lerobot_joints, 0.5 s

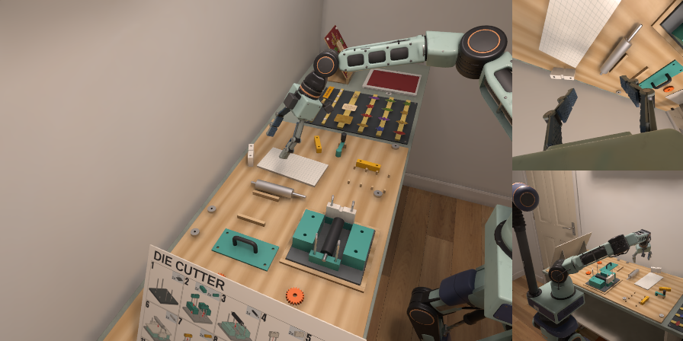R joints 57 64 68 77 -45 51 -42, 690 -148 989, 40 27 -88, -70 71 -10, 98. Torso joints 376. Base. Camera 338 681 1657, 35 -67 -65, -90 -43 -4
{"j1.pos": 57.4, "j2.pos": 63.8, "j3.pos": 68.1, "j4.pos": 77.2, "j5.pos": -45.0, "j6.pos": 51.0, "j7.pos": -41.6, "grip.pos": 71, "t1.pos": 375.6, "forward.pos": 0.0, "left.pos": 0.0, "turn_left.pos": 0.0}

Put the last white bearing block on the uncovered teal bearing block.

{"j1.pos": 48.1, "j2.pos": 77.5, "j3.pos": 65.6, "j4.pos": 53.8, "j5.pos": -43.9, "j6.pos": 45.3, "j7.pos": -38.6, "grip.pos": 71, "t1.pos": 376.0, "forward.pos": 0.0, "left.pos": -0.1, "turn_left.pos": 0.0}
